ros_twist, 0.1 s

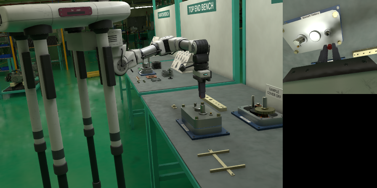R 501 -334 957, 0 0 -100, 44 90 0, 15. Base. Camera -461 -1304 1309, 53 82 -23, 83 -56 -9

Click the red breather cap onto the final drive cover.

twist: {linear: {x: -0.107, y: -0.185, z: 0.048}, angular: {x: 0.00, y: 0.00, z: 0.00}}
gripper: {position: 0.000}
cmd_vel: {linear: {x: 0.000, y: 0.000}, angular: {z: 0.00}}
